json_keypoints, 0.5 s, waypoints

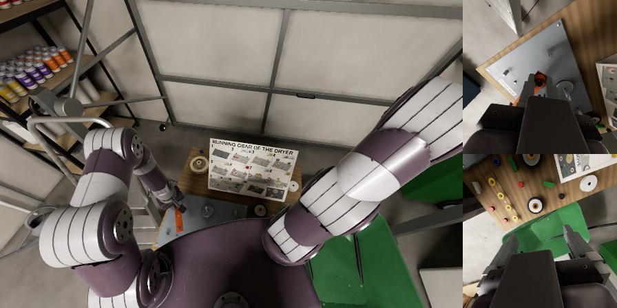R 130 -370 257, 0 0 -100, 78 -62 0, 94. L 336 156 123, 1 -1 -100, 41 -91 1, 23. Base. Camera 12 -20 912, 56 -14 -82, -25 -97 0
{"right": {"points": [129.9, -369.6, 377.2, 85.0, -334.0, 257.4, 174.2, -405.0, 257.1]}, "left": {"points": [335.0, 156.4, 243.2, 345.1, 136.1, 123.4, 327.7, 175.2, 123.0]}, "base": [0.0, 0.0, 0.000]}

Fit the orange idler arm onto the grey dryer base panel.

{"right": {"points": [129.7, -369.5, 377.3, 84.8, -333.9, 257.4, 174.0, -405.0, 257.2]}, "left": {"points": [281.2, 205.0, 238.9, 290.7, 200.2, 118.9, 273.0, 209.8, 118.8]}}
